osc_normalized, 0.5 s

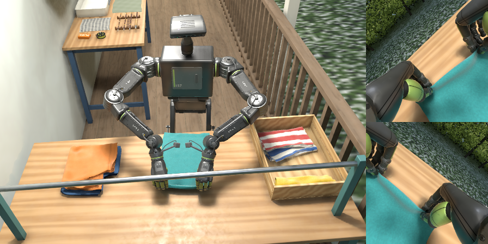R 618 -82 852, 7 10 -99, 98 18 9, 0, tips 15 31 124, 19 47 124, 4 45 125, -12 47 121, -28 49 110. L 616 75 852, 6 -10 -99, -98 18 -8, 0, tips 14 -39 124, 18 -52 126, 3 -50 126, -13 -47 121, -28 -49 109. Base. Camera 1587 90 2119, -75 -6 -66, -6 100 -3

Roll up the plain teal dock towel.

[-0.147, 0.002, 0.036, 0.000, -0.079, -0.002, 1.00, -0.007, -0.071, 0.027, 0.002, 0.038, 0.021, -0.004, 0.024, 0.011, 0.000, 0.000, 0.000, 0.000, 0.000, 0.000, -0.142, -0.001, 0.026, -0.007, -0.083, 0.003, 1.00, -0.011, 0.075, 0.035, 0.004, -0.039, 0.015, 0.001, -0.013, 0.007, 0.000, 0.000, 0.000, 0.000, 0.000, 0.000, 0.000, 0.000, 0.000]
